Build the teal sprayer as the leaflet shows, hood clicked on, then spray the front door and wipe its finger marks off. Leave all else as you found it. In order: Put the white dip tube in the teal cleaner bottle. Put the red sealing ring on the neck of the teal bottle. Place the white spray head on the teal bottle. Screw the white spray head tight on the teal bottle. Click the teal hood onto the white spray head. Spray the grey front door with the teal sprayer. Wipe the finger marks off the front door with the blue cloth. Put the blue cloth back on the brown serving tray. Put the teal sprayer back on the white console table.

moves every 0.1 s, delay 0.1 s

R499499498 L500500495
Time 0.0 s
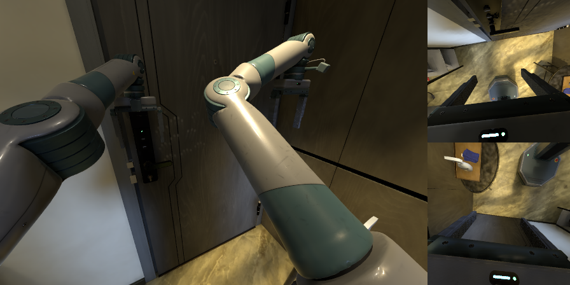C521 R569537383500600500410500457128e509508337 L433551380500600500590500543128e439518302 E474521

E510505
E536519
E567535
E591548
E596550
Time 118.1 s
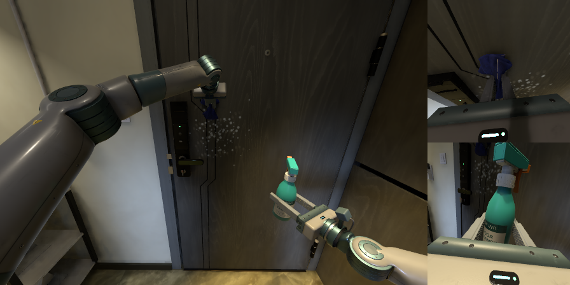C519 R565595370457500590590501543065e661578260 L497517434502550587600500498015e433510324 E500519

L469500502
L449500503
L442500503
L463497503
L491496502
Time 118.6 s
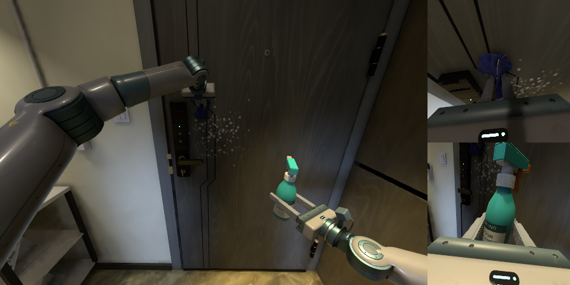C519 R565595370457500590590501543065e661578260 L484517435502549587600500498015e421511323 E500519

L499500502
L491509502
L488526502
L496539502
L522534502
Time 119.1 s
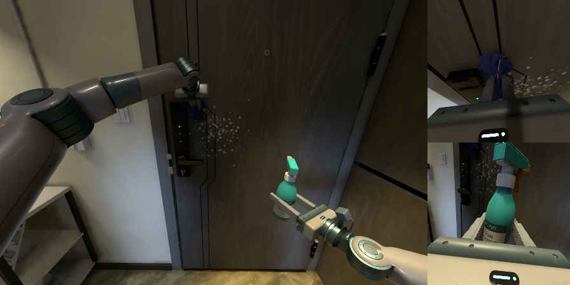C519 R565595370457500590590501543065e661578261 L479521435502549587600500498015e416514324 E500519

L546519501
L563507500
L569502501
L568500501
L566500500
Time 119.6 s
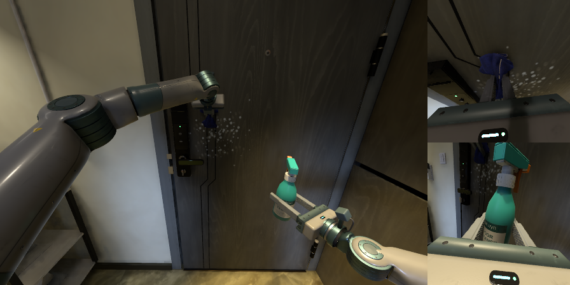C519 R565595370457500590590501543065e661578260 L502528435501550587600500499015e437515327 E500519

L566500500
L564502500
L551508500
L531516501
L495522502
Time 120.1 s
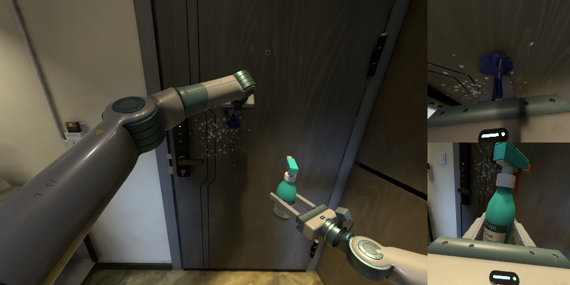C519 R565595370457500590590501543065e661578260 L527528434501550586600500499015e460516325 E500519

L463523502
L439516502
L430509502
L429502502
L430501502
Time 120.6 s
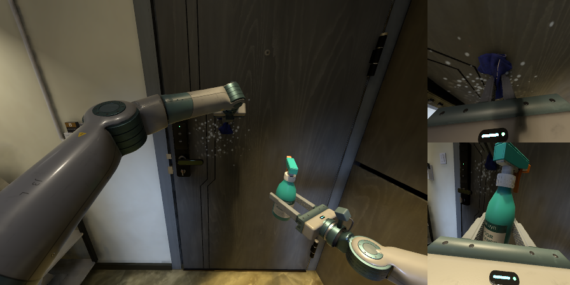C519 R565595370457500590590501543065e661578260 L512536434502549587600500498015e437518328 E500519

L430500502
L430502503
L436511502
L450521502
L486525502
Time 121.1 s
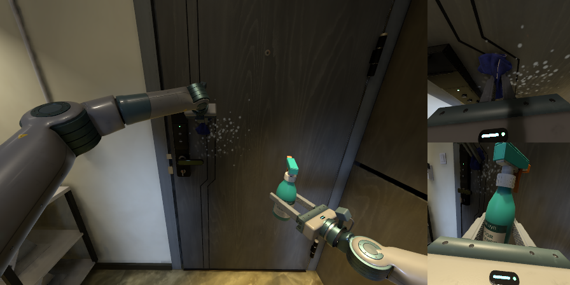C519 R565595370457500590590501543065e661578260 L486537435502549587600500498015e416519326 E500519

L522522502
L551514501
L564507501
L567502500
L567500500
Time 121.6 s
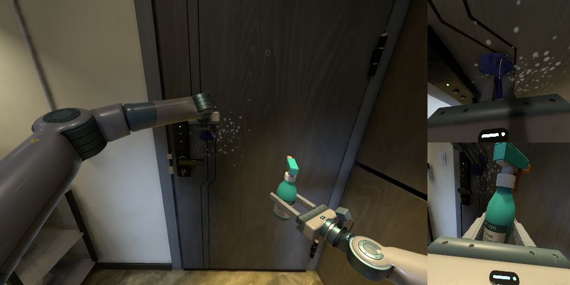C519 R565595370457500590590501543065e661578260 L497545435501550587600500499015e429522330 E500519

L566500501
L564503501
L552515500
L532528501
L495527502
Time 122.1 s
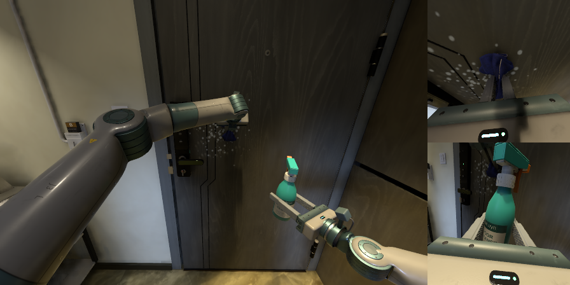C519 R565595370457500590590501543065e661578260 L523546434501550587600500499015e450523330 E500519

L460517502
L436506502
L428501502
L428500502
L429500503
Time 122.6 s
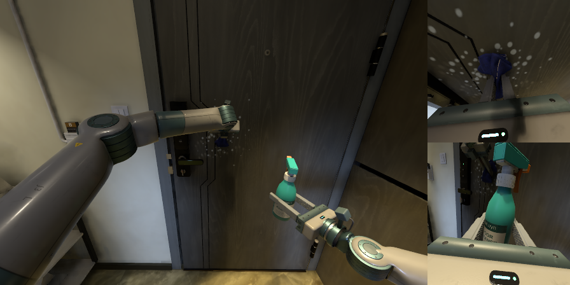C519 R565595370457500590590501543065e661578260 L507553434502549587600500498015e429525331 E500519

L429500503
L433503502
L453517502
L481530502
L518529502
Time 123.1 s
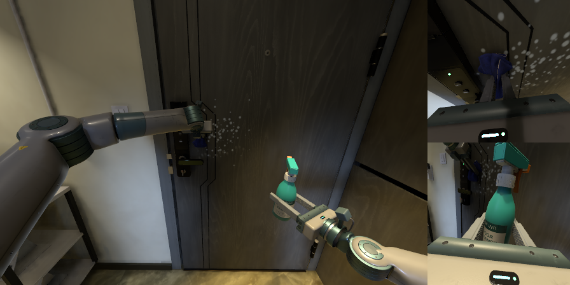C519 R565595370457500590590500543065e662578260 L481556435502549587600499498015e410528328 E500519

L545516501
L562505501
L567500501
L567499501
L567500501
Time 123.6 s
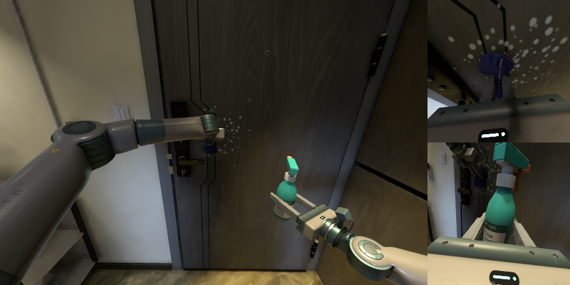C519 R565595370457500590590501543065e661578260 L503562435501550587600500499015e431530333 E500519

L567500500
L567500500
L565505501
L560511501
L541520501
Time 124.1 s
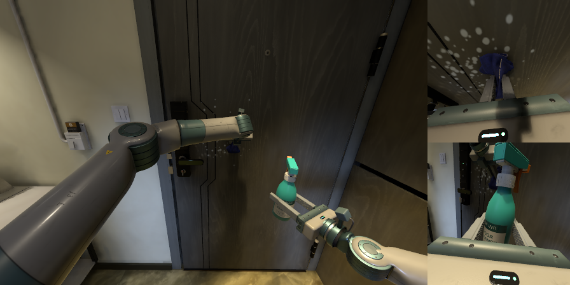C519 R565595370457500590590501543065e661578260 L532563434501550586600500499015e461533332 E500519

L516524501
L480520502
L451511502
L433502502
L428499502e433498505
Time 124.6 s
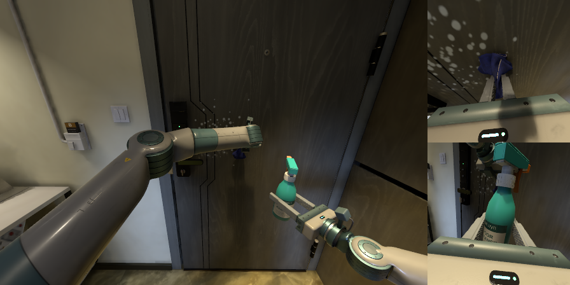C519 R565595370457500590590501543065e660578260 L534571434502549587600500498015e457535333 E500519

L429500503
L429501503
L429500502
L428500503
L428500503
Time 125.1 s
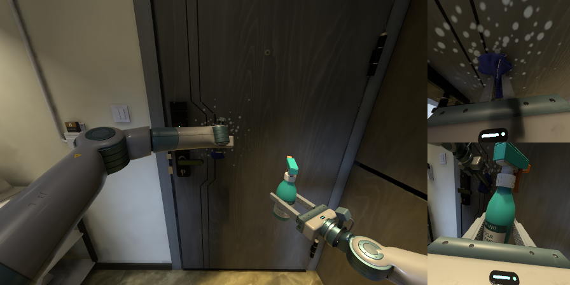C519 R565595370457500590590501543065e661578260 L501571434502549587600500498015e422534333 E500519

L432500503
L451499502
L474500502
hold
hold
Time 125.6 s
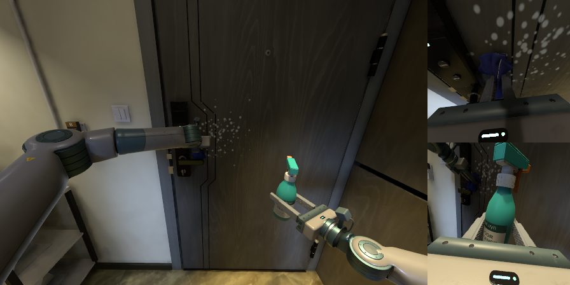C519 R565595370457500590590501543065e662578260 L481571435502550587600499498015e408534330 E500519

hold
hold
L498516502494499500500
L502530502489499500500
L522529501490499500500
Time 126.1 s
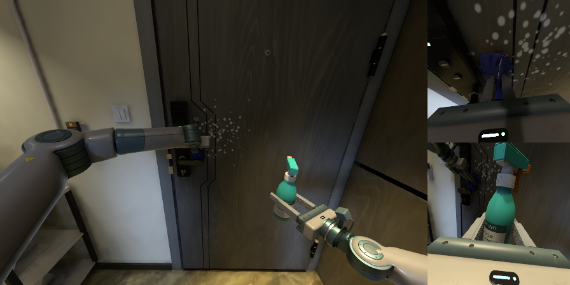C519 R565595370457500590590501543065e661578260 L481573435502553585600500498015e409535330 E500519

L544517501
L562506501498500500500
L568501501
L568499501
L567499501
